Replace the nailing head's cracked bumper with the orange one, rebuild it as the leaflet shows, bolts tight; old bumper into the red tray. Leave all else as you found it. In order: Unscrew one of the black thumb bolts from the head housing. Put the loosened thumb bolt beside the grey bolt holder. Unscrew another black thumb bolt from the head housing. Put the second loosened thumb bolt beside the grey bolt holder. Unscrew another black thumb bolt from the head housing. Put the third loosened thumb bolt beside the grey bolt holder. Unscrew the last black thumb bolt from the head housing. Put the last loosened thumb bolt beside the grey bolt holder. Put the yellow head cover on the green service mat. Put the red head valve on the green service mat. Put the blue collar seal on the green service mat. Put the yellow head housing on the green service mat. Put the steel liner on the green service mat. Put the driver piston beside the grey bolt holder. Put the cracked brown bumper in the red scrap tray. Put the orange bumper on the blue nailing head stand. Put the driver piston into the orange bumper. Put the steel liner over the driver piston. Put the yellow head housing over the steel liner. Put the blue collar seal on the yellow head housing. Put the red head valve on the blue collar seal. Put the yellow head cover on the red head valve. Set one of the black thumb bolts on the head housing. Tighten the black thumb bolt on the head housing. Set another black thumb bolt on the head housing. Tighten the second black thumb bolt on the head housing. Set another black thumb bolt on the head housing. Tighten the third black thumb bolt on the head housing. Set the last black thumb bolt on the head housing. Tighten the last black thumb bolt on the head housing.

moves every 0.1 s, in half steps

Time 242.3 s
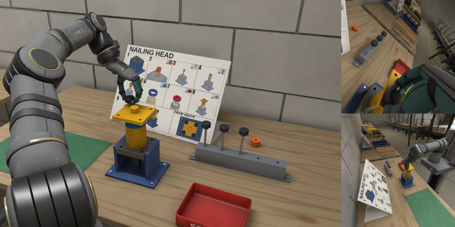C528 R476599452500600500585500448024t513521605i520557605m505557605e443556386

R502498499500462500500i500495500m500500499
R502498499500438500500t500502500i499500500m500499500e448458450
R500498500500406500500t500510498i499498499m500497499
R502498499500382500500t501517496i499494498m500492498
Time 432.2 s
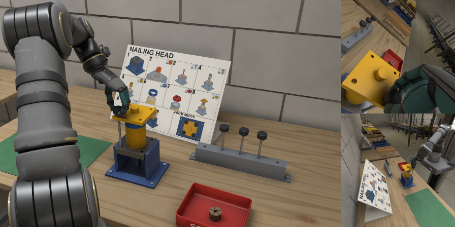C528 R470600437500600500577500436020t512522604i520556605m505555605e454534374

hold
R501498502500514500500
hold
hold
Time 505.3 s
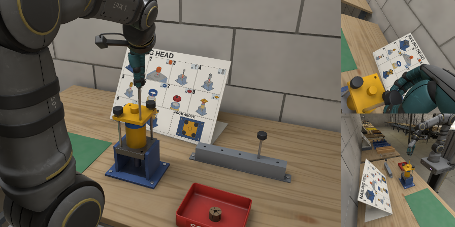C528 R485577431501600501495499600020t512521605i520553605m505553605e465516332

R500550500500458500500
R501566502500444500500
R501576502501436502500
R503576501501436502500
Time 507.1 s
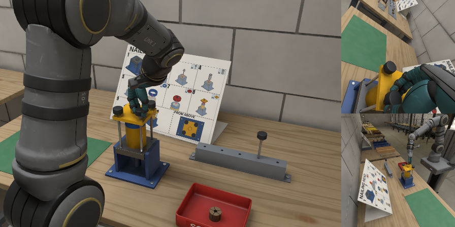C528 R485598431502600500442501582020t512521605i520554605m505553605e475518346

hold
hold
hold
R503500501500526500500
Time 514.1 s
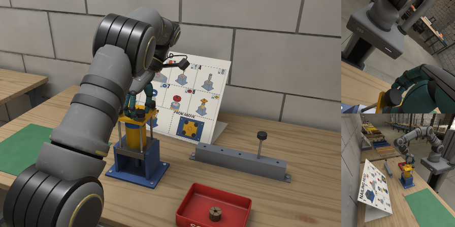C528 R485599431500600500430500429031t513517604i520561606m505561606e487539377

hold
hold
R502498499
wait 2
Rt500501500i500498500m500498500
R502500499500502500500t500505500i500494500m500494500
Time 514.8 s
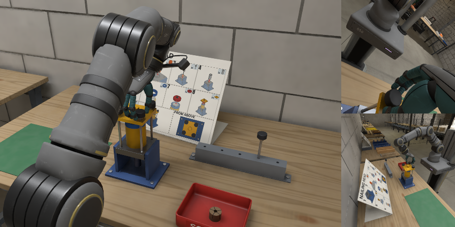C528 R485599431500600500430500429030t513518604i520560606m505560606e487539376

R502500499500508500500
R502500499500516500500t500504500i500494500m500494500
R500498500500538500500t500499500i499498499m500499499
R501498502500562500500t501506499i499496499m500497499
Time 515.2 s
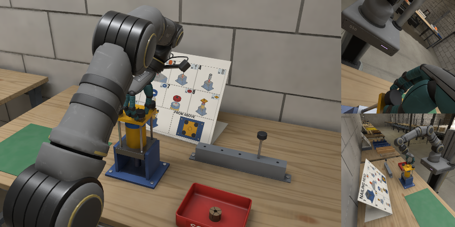C528 R485599431500600500421500439024t512520604i520556606m505556606e487538375

R501500502500596500500t502512497i499493498m500494497
R502500499501622502500t502517495i499491497m500492497
R502498499501638502500
R502498499501644502500t502516496i498490498
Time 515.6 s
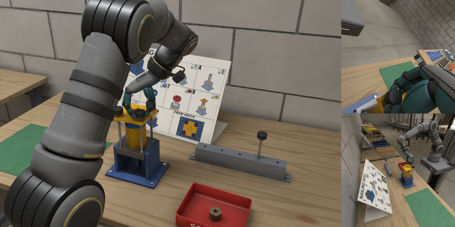C528 R485599431500600500400500506021t512521604i521555605m506555605e487530365

R500498500500644500500i498491498
R500498500500644500500
R502498499500644500500
R501500497501642502500
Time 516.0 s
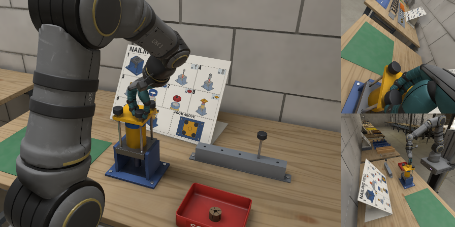C528 R485599431500600499440501580020t512521604i521554606m506554605e478520349

R501500497501624502500
R501500497500602500500
R499500498499586498500
R499500498499578498500
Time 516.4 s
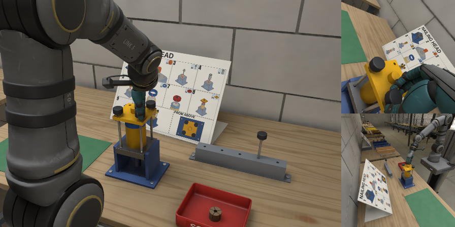C528 R485599431500600499498501600020t512522604i521555606m506555605e470517339

R497500499502574499500
R497500499502570499500t504515496i498490497
R498500501500568500500
R498500501499572498500
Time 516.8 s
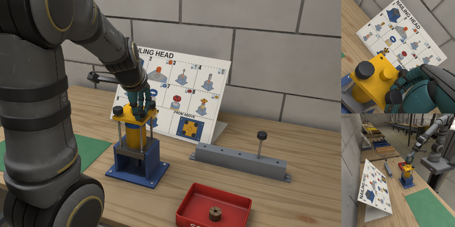C528 R485599431499600500540501592020t511522604i521555606m505555605e467517336

R498500501499584498500
R498500501500598496500
R499500503501614497500
R499498503501630497500
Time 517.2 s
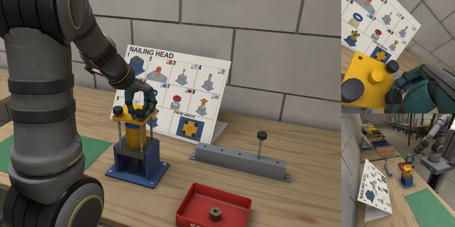C528 R485599431499600500585501553020t512522604i521555606m505555605e468517342

R499498503499640498500
R499500503499644498500t505515496
R499500503499644498500
R499500503497644499500
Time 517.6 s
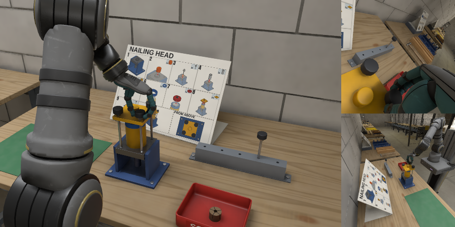C528 R485599431499600501596501471021t512522604i520555606m505555605e473524360

R499500503497632499500
R501500502497614499500
R501498502497580499500e515542550
R501500502497544499500
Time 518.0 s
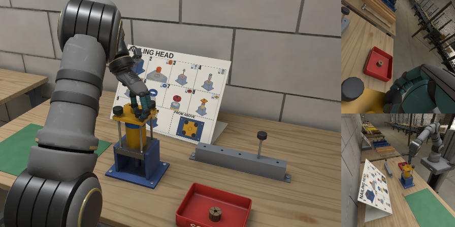C528 R485599431500600501560501420021t513522604i520555606m505555605e475533374

hold
hold
hold
R501498502500486500500t503511497i499492498m500495499
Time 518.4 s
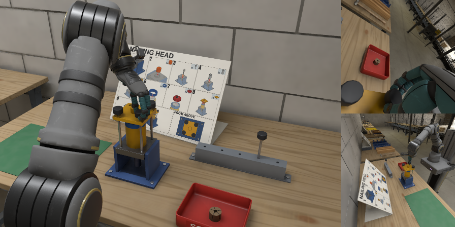C528 R485599431500600500557500418021t513522604i520555606m505555605e476534375

R501498502500466500500t501503500i500498500m500499500
R501498502500430500500t500499500i500501500m500501500
R502500503500396500500t499499500i500501500m500501500
R502500503500372500500t500498500i500502500m500502500
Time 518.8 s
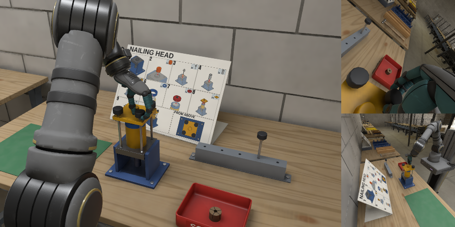C528 R485599431500600501586501449024t513521605i521558606m505557606e474530370

R501498502500362500500t500497500i500502500m500502500
R502498499499362498500t500496499i500504499m500504499
R501498497499362498500t500497499
R502500499500362500500t500499500i500503500
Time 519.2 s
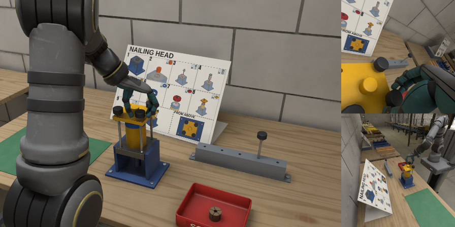C528 R485599431500600499596500529031t513517604i521561605m505561605e471520353

R500498500501366502500i499501500
R502498499501382502500
R502498499503402501500
R501498502501416502500
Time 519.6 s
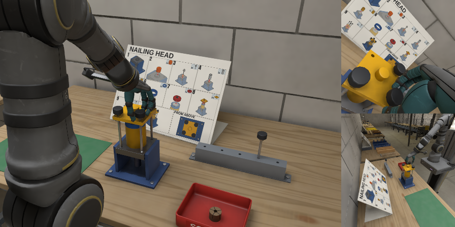C528 R485600430500600499555501584032t513517604i520562605m505562605e467517339

R502498503501422502500
R505498504501426502500
R506498501502430499500
R504498502502430499500
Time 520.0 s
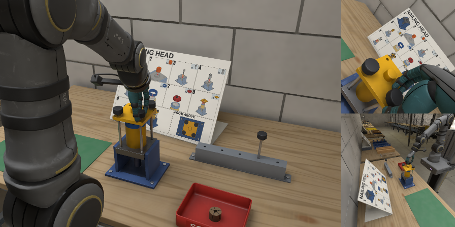C528 R485600430500600499515501599032t513517604i520562605m505562605e468517337

R501498502500422500500
R500498504501406502500
R499498503501392502500
R502498503504378502500
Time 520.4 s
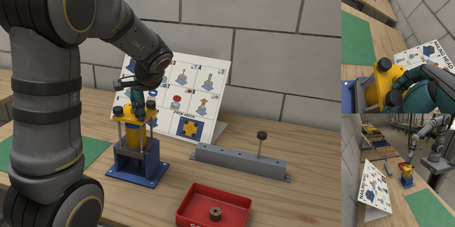C528 R485599431501600499460501592032t513517604i520562605m505562605e472517342

R501498502501368502500
R503500501501364502500
R502500499500362500500
R502502499498362501500
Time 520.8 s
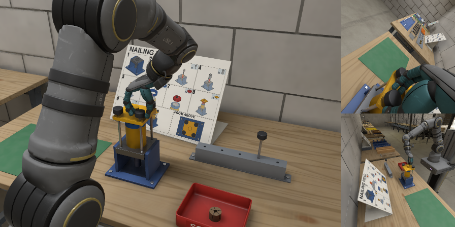C528 R485599431501600501406500535032t513517604i520562605m505562605e482523355

R502502499498362501500
R502502499498362501500
R502500499500366500500
R500500500500382500500
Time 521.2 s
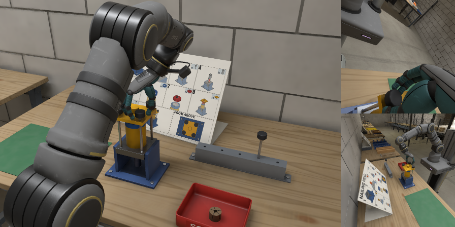C528 R485599431500600501410500455032t513517604i520562605m505562605e488534370

R500500500499406498500
R500500500499444498500
R502500499499474498500
hold
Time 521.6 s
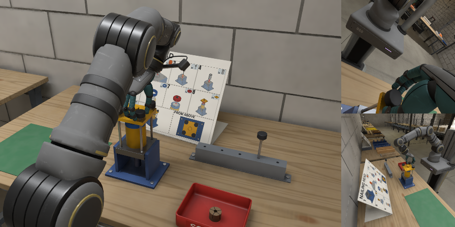C528 R485599431500600500430500429032t513517604i520562605m505562605e487539376

hold
hold
Rt499503500i500496500m500498501
R500498500500502500500t499505500i500495500m500496501
R500498500500508500500i500495500m500496500
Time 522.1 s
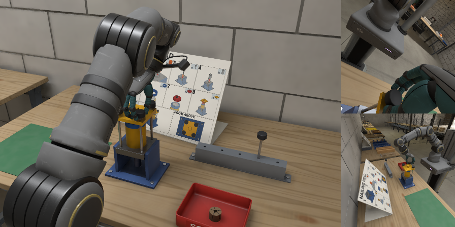C528 R485599431500600500430500429026t513520605i520558605m505559606e487539376

R500498500500516500500t500504500i500495500m500494500
R502500499500538500500t500499500i500499500m500494500
R502500499500564500500m500495500
R502500499500596500500t501505499i500497499m500499499
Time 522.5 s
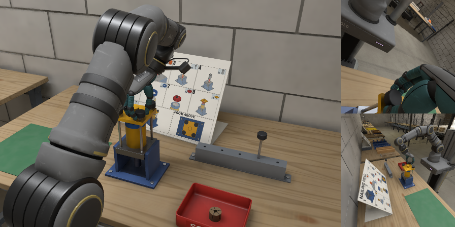C528 R485599431500600500414500449024t512519605i520557606m505555606e488537374

R503500501500622500500t501512498i499494499m500497498
R503498501501638502500t502518496i499492498m500494497
R502498499501644502500t503518495i499491498m500493497
R500498500501646502500t503518495i499490497m499492497
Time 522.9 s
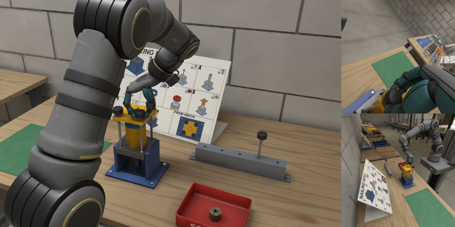C528 R485600431500600500404500526021t511522605i521555605m506555605e486527361

R500498500500646500500
R500498500500646500500
R499498498500642500500t504518495
R499498498502624499500
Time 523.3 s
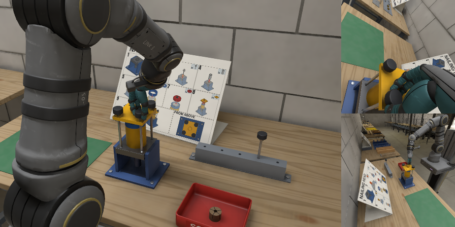C528 R485600431500600499457501590020t511522605i521555605m505555605e475518345

R501498497502604499500
R499500498502588499500
R499500498500580500500
R497498499500574500500
